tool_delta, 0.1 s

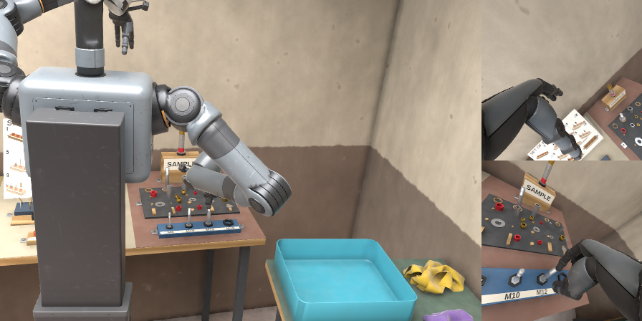R -36 765 1468, -1 100 1, 29 0 96, 9, tips 17 28 123, 25 64 124, 6 44 75, -13 40 67. L -368 300 1663, 0 100 0, 11 0 -99, 96, tips 17 13 122, 29 -106 123, 6 -107 125, -18 -107 121. Camera 875, 3 38 92, 100 -9 0

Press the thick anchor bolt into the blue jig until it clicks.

R499499510501499500501t500500500i500501501m500500500r500500500 L500500500
